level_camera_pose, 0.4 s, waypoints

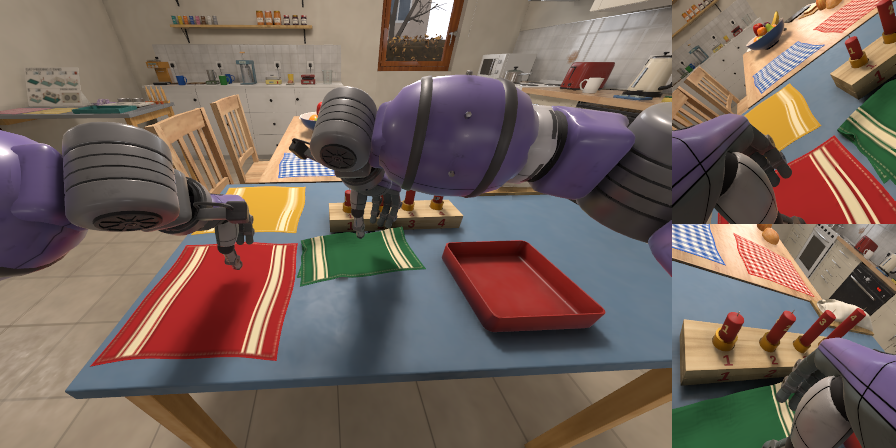R 64 259 369, 0 100 1, 63 -1 78, 40, tips 15 20 125, 21 74 126, 4 74 125, -13 74 121. L -162 263 301, -1 99 11, 4 11 -99, 40, tips 15 -19 125, 21 -74 125, 4 -74 125, -12 -75 122. Base. Camera 336, 0 57 82, 100 0 0
R516565342500600501563499578040t500500500i500500500m500500500r500500500 L459566325499599511504511401040t500500500i500500500m500500500r500500500 B500500500

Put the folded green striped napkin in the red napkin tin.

R513567342500600501592499539040 L440563322500600505504505400040
